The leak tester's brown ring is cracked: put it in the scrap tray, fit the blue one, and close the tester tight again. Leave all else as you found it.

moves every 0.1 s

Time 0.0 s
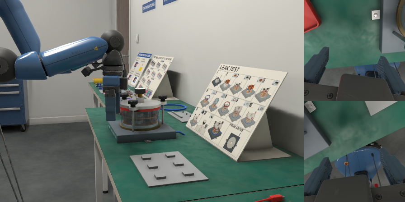C510 R469558494500600500497500400094e396515467 L461558586500600500498500400094e387522567

hold
R500497500 L500497500
R500492500e500492500 L500492500e500492500
R500485500e500484500 L500484500e500483500
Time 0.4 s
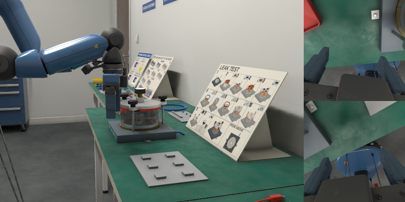C510 R470555494500600500498500400094e396514467 L461555587500600500498500400094e387520567

R499478500e500479500 L500478500e500479500
R499473500e501479500 L499474500e501479500
R499476500e501480500 L499476500e501480500
R500480500e500480500 L500480500e500480500
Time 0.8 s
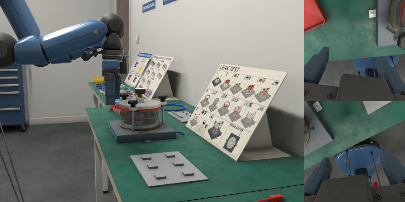C510 R469544494500600500498500400094e396505467 L461545587500600500498500400094e387511567

R500481500e500480500 L500480500e500480500
R500479500e500480500 L500479500e500480500
R500480500e500480500 L500480500e500480500
R500481500e500480500 L499481500e500480500
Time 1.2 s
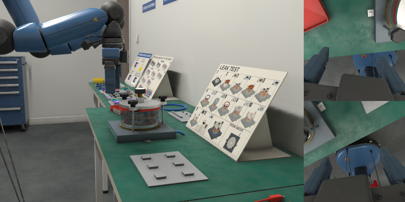C510 R469536494500600500498500400094e396496467 L461536587500600500498500400094e387502567

R499481500e500480500 L499481500e499480500
R499484500e499481500 L499485500e498480499
R500491500e499486499 L500491500e498486499
hold
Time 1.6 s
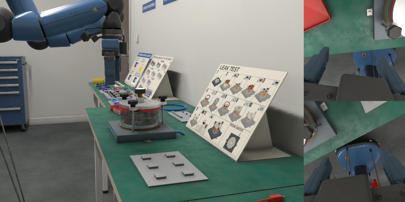C510 R469530494500600500498500400094e396488467 L461530587500600500498500400094e387494567

hold
hold
R500499500
hold
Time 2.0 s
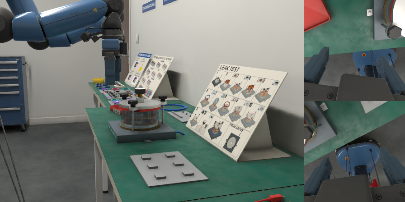C510 R469530494500600500498500400094e396488467 L461530587500600500498500400094e387494567

B502501503
B506503510
B512506519
B518508528
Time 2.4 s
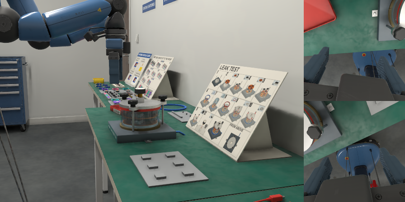C510 R473530501501600500502500400094e400488470 L460530593500600500502500400094e388494570

B524511536
B527513542
B530515546
B530515547
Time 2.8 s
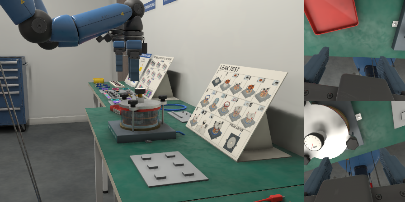C510 R485531526500600500515500401094e415488484 L461530616500600500515500401094e391494582

B530514547
L498499499 B528513545
B525513541
B521511534
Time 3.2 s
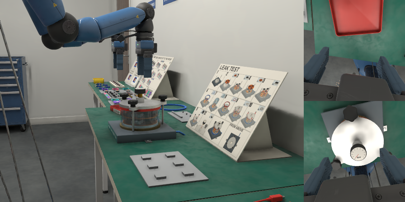C510 R493531552500600500528500404094e430488502 L457531637500600500528500404094e392494595

B517508526
B511504517
L499498498 B505502508
hold
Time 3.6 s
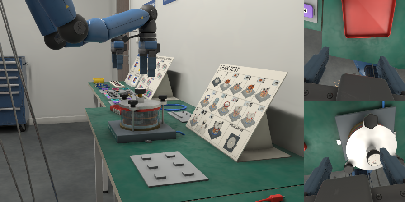C510 R495531561500600500532500405094e435488509 L456531645500600500532500405094e392494600

hold
hold
hold
hold
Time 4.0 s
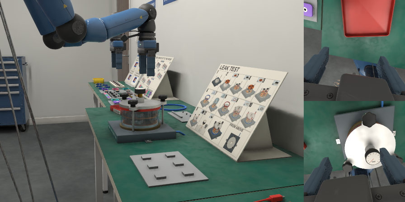C510 R494530560500600500532500405094e435488509 L455530644500600500532500405094e392494600

R499502497500509500460 L502502492500509500460
R497502491500519500460 L504502481500519500460
R495503486500529500460 L505503469500529500460
R494504482500537500465 L506504459500537500500
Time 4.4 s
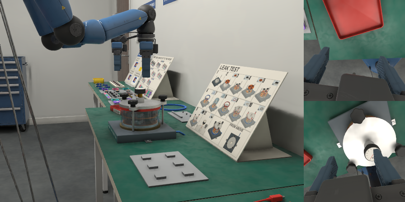C510 R493532556500600500498500400064e433490507 L457532634500600500498500400085e391495597

R493505480500542500500 L508504455500542500500
R494505480500544500500 L509505454500544500472
R494506481500545500500 L509506455499544500500
R493506481500545500500 L509507455499545500500
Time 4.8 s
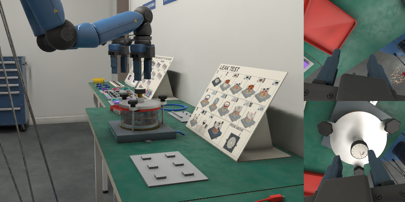C510 R491534547500600500436500423051e428493501 L462534614500600500436500423053e389497590

R493506480500545500500 L509506454499545500500
R493506480500545500500 L509505454500545500500
R494505479500546500500 L509505454500545500500
R494505479500546500500 L508506454499545500500
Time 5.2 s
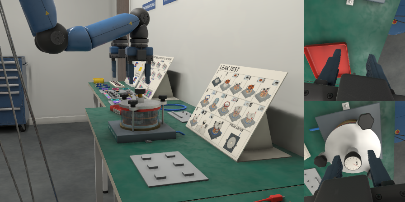C510 R488537538500600500402501483051e423496495 L466537593500600501402500482050e389498585

R493506480499545501500 L509506454499545500500
R493506481499545501500 L509506455499545500500
R494506481500544500500 L509505455499544500500
R494505482500542499500 L509505457499542499500
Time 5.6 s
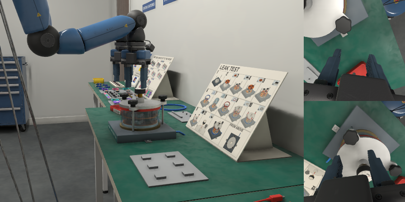C510 R485539529500600500412500548051e418498490 L470540573499600500412499548050e392497580

R494505484499537500500 L507504463499536499500
R495505486499530500500 L505504470500529500500
R497507492500518500500 L503507482500518500500
R499510497500508500500 L502510492499508500500
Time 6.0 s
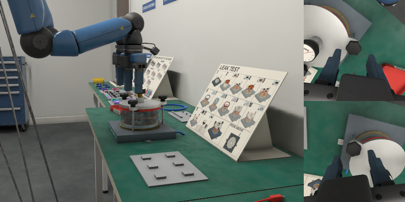C510 R483542524500600500436500577051e414499487 L472543562500600500436499577050e394496576

R500508499 L501507498499503500500
L500503500
R499500500500500500500
hold
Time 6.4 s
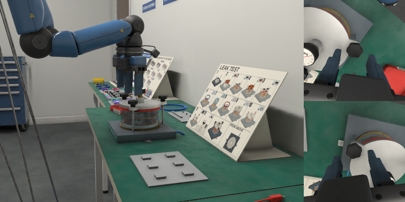C510 R483544524500600500438500578051e414499487 L472544562499600500438500578050e394496576

hold
hold
R500511500500500500494 L499511500500500499494
R500522499 L499521500
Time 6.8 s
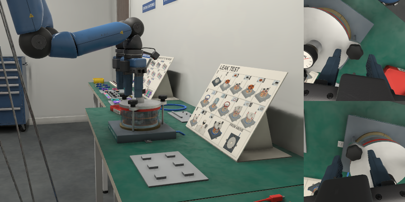C510 R483547524500600500438500578051e414499487 L472547562500600500437500578050e394496576

R500522499 L499521500
R500515499 L500516500
R500509500 L499509500
R500504500500500499467 L499503500500500500467
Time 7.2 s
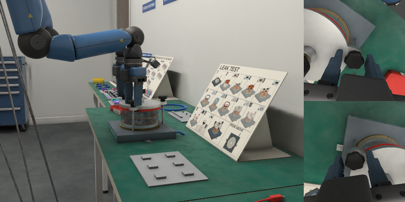C510 R483553524500600500438500578038e413499486 L472553562500600500437500578037e393496576

hold
R500499499500499500500
hold
hold
R500499500500476500500 L500500500500475500500
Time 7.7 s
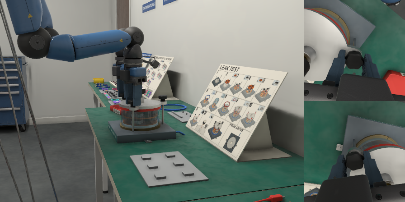C510 R483553524500600500437500578035e413499486 L472553562500600500437500578035e393496576

R500499500500451500500 L500500500500451500500
R500499499500442500500 L500500500500442500500
R500499499500442500500 L500500500500442500500
R500499499500443500500 L500500500500443500500
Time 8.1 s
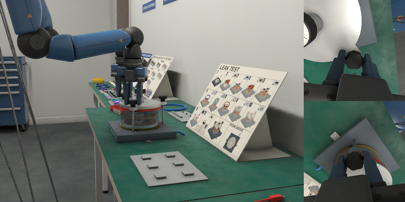C510 R483553524500600500400500509035e413499486 L472553562500600500400500509034e393496576

R500499499500443500500 L500500500500443500500
R501499499500443500500 L500500500500443500500
R501499499500443500500 L500500500500443500500
R501499499500443500500 L500500500500443500500
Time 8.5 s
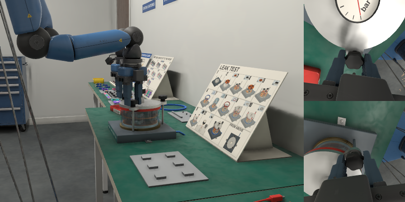C510 R483553524500600500429500430035e412500486 L472553562500600500429500430034e393496576

R501499499500443500500 L500500500500443500500
R501499499500443500500 L500500500500443499500
R502499500500443500500 L500500500500443499500
R502499500500443500500 L500500500499443500500
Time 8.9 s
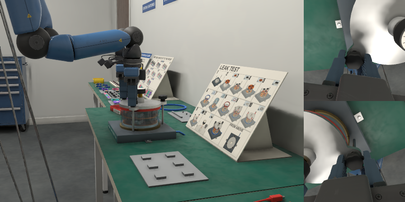C510 R483553524500600500508500400035e412500486 L472553562501600500507500400035e393496576

R502499500500443500500 L500500500499442500500
R502499500500443500500 L500500500499443500500
R502499501500442500500 L500500500499443500500
R501499501500443500500 L500500500499443500500
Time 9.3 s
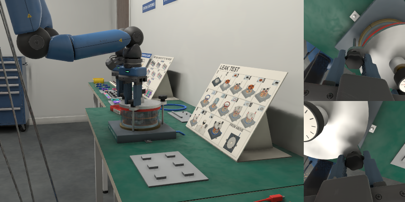C510 R483553523500600500582500442035e412499486 L472553562500600500581500442034e393496576

R501499501500443500500 L500500500499443499500
R501499501500443500500 L500500500500442499500
R501499501500443500500 L500500500500442499500
R501499501500442500500 L500500500499443499500
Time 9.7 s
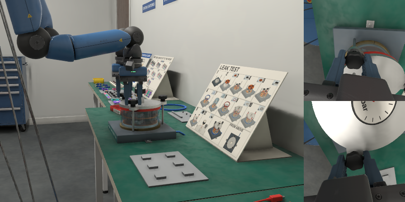C510 R483553523500600500597500524035e413499486 L472553562500600500597500525034e393496576

R500499501500442500500 L500500500500443499500
R500499501500443500500 L500500500500443499500
R500499501500447500510 L500500500500447499510
R500499501500467500507 L500500500500467500507
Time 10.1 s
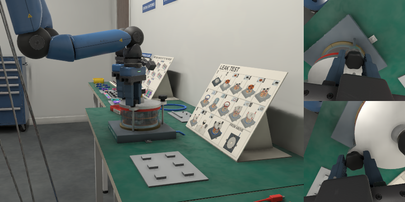C510 R483553523501600500545500589035e413499486 L472553562500600500545500589034e393496576

R499499501500488500500 L500500500500488500500
hold
R499500500500504500500 L500500500500504499500
R500500500500524500500 L500499500500524500500
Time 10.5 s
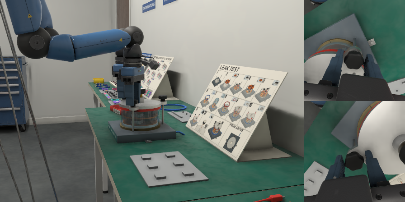C510 R483553524501600500538500593042e412499486 L472553562501600500538500593041e393496576

R500500500500546500500 L500499500501546500500
R500500499500556500500 L500500500501556500500
R500500499500557500500 L500500500500557500500
R500500500500557500500 L500500500500557500500
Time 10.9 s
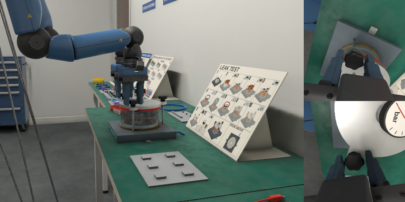C510 R483553524501600500592500540042e412499486 L472553562500600500592500540041e393496576

R500500500500557500500 L500500500500557500500
R500499500500557500500 L499500500500557500500
R500499500500557500500 L500499501500557500500
R500500500500557500500 L500499500501557500500
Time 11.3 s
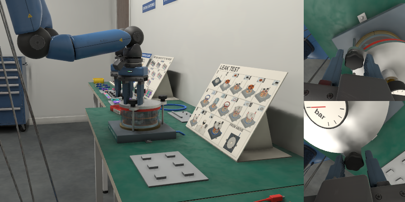C510 R483553524500600500590499456042e413499486 L472553562501600500590499456041e393496576

R499500500500557500500 L500500500501557500500
R500500500500558500500 L500500500500558500500
R500500500500557500500 L500500500500557500500
R500499500501557500500 L500499500500557500500
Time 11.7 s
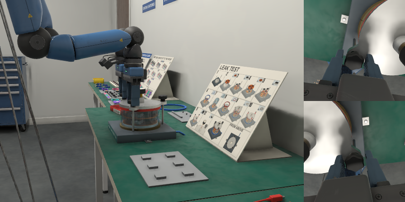C510 R483553524500600499523499403042e413499486 L472553562501600500523500403041e393496576

R500499500501557500500 L500500500501557500500
R499500500500557500500 L500500500501557500500
R499500500500557500500 L499500500501557500500
R500500500500557500500 L500499500500557500500
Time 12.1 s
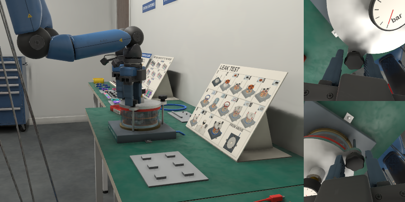C510 R483553524500600500441500419042e413499486 L472553562501600500441501419041e393496576

R500500500500558500500 L500499500500558500500
R500500500500557500500 L500500500501557500500
R500499500500557500500 L499500500501557500500
R500499500500557500500 L500500500500557500500
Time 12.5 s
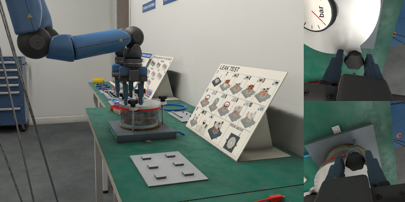C510 R483553524500600500400500494042e413499486 L472553562501600500400501494041e393496576

R500500500500557500500 L500500500500557500500
R500500500500557500500 L500499500501557500500
R500500500500553500482 L500499500501553500482
R499500500500533500500 L500500500500533500500
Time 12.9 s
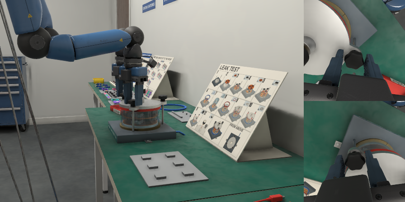C510 R483553524500600500430500571042e413499486 L472553562501600500430500571041e393496576

hold
R500499500
R500499500500500500500 L500500500500500500500
hold
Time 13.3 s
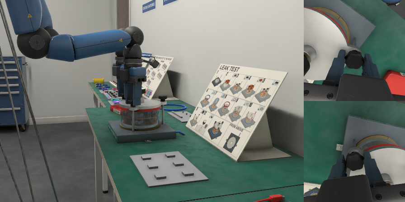C510 R483553524500600500437500578035e413499486 L472553562500600500437500578035e393496576

hold
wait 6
R500499500500476500500 L500499500500476500500
R500499500500452500500 L500499500500451500500
R500498500500443500500 L500499499500443500500
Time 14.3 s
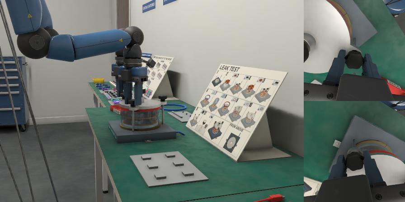C510 R483553524500600500414500550035e413499486 L472553562500600500413500550035e393496576

R500498500500443500500 L500499499500444500500
R500498500500443500500 L500499499499443500500
R500498500500443500500 L500499499499443499500
R500499500500443500500 L500499499500443500500
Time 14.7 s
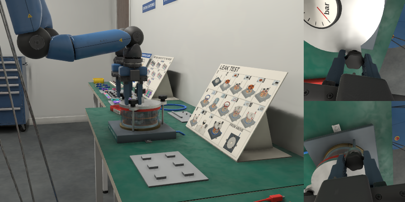C510 R483553524500600500406500466035e412500486 L472553562500600500406500466035e393496576

R500499500500443500500 L500499499499443500500
R501499500500443500500 L501499499499443499500
R501499500500443500500 L501499499500443500500
R501499500500443500500 L501499500500443500500
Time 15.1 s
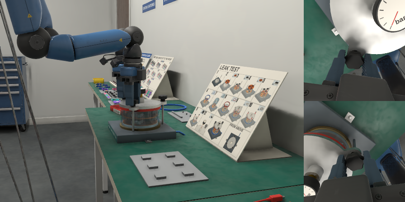C510 R483553524500600500465500406035e413499486 L471553562500600500465500406035e393496576

R501499500500443500500 L501499500499443499500
R501499500500442500500 L501499500499442499500
R501499500500443500500 L501499500500443500500
R501499500500443500500 L501499500499443500500
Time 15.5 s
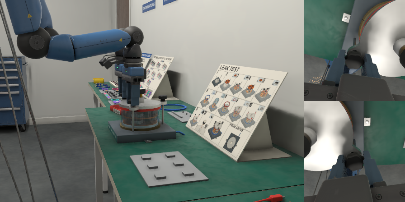C510 R483553524500600500550500413035e413499486 L471553562500600500549500413035e393496576

R501499500500443500500 L501499500499443499500
R501499500500443500500 L501499500500443499500
R500498500500443500500 L501499501500443499500
R500498500500443500500 L501499501500443499500
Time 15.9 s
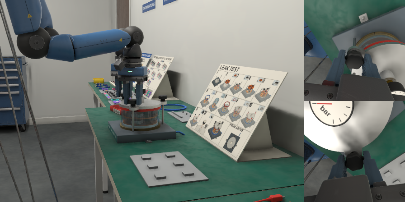C510 R483553524500600500598500482035e412500486 L472553562500600500598500481035e393496576

R500498500500443500500 L500499501500442499500
R500498500500443500500 L500499501500442499500
R500498500500442500500 L500499501500443499500
R500499500500442500500 L500499501500443499500
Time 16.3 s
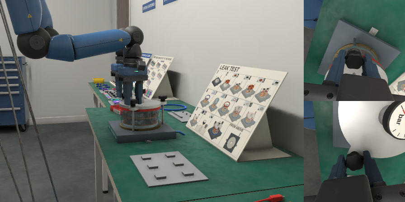C510 R483553524500600500577500564035e412500486 L472553562500600500577500563035e393496576

R500499500500447500510 L500499501500446499510
R500499500500467500507 L500500501500466499506
R500499500500488500500
L500500500500498500500
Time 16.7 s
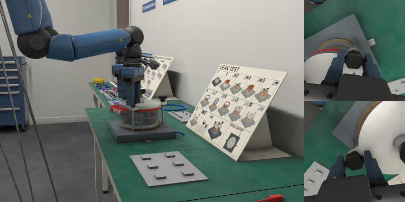C510 R483553524500600500535500594045e413499486 L472553562501600500535500594044e393496576

R500499500500504500500 L499500500500504500500
R500500500500524500500 L499500500501524500500
R499500500500546500500 L499500500501546500500
R499500500500555500500 L500499499500556500500
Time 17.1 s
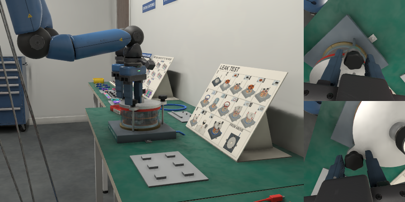C510 R483553524501600500566500575042e413499486 L472553562500600500566499575041e393496576

R499500500500557500500 L500499500500557500500
R500500500500557501500 L500500500500557500500
R500500500500557501500 L500500500500557500500
R500499500500558500500 L500500500500557500500
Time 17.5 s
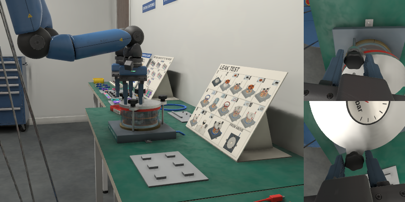C510 R483553524500600500600500498042e413499486 L472553562501600500600499498041e393496576

R500499500500557500500 L500500500501557500500
R500500500500557500500 L499500500501557500500
R500500500500557500500 L499499500500557500500
R499500500500557500500 L500499500500557500500
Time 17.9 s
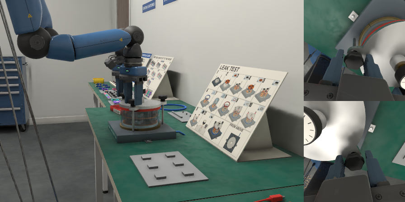C510 R483553524500600500563500422042e413499486 L472553562501600500563499422041e392496576

R499499500500557500500 L500500500501557500500
R500499500500557500500 L500500500501557500500
R500500500500557500500 L500500500500557500500
R500500500500557500500 L500499500500557501500
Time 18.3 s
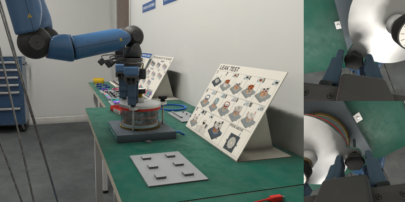C510 R483553524500600500481500402042e412499486 L472553562501600500481500402041e392496576

R500500500500558500500 L500499500501558500500
R500500500500557500500 L500500500501557500500
R500500500500557500500 L499500500500557500500
R500499500500557500500 L500499500500557500500
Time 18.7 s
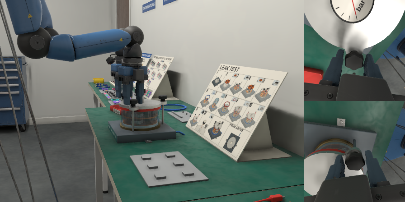C510 R483553524500600500412500452042e413499486 L472553562501600500412500452041e393496576

R500499500500557500500 L500500500501557500500
R500500500500557500500 L500500500501557500500
R500500500500557500500 L500500500500557500500
R500499500500557500500 L500499500500557500500
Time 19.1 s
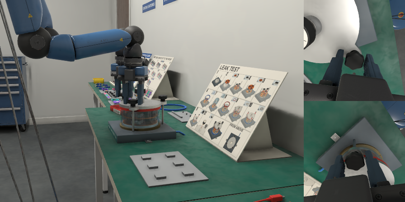C510 R483553524500600500407500537042e413499486 L472553562500600500407500537041e393496576

R500499500500553500482 L500499500500553500483
R500500500500533499500 L500500500500533500500
R500500500500511499500 L499500500500511500500
hold
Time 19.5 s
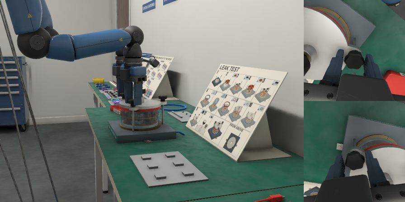C510 R483553524501600500436500577039e413499486 L472553562500600500436500577041e393496576

hold
L500500500
hold
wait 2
R499500499500476500500 L500500500500476500500
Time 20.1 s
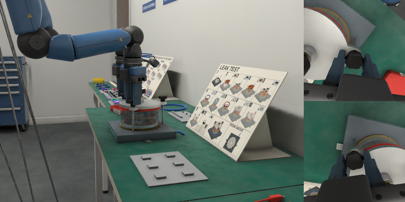C510 R483553524501600500433500574035e413499486 L472553562500600500433500574035e393496576

R499500499500452500500 L500500500500452500500
R500500499500444500500 L500500500500444500500
R500500499500443500500 L500500500500443500500
R500500499500442500500 L500500500500442500500
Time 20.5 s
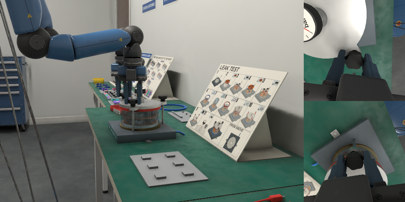C510 R483553524500600500400500499035e413499486 L472553562500600500400500498035e393496576

R500500499500442500500 L500500500500443500500
R500500499500442500500 L500500500500443500500
R501500499500442500500 L500500500499443500500
R501500499500443500500 L500500500499443499500
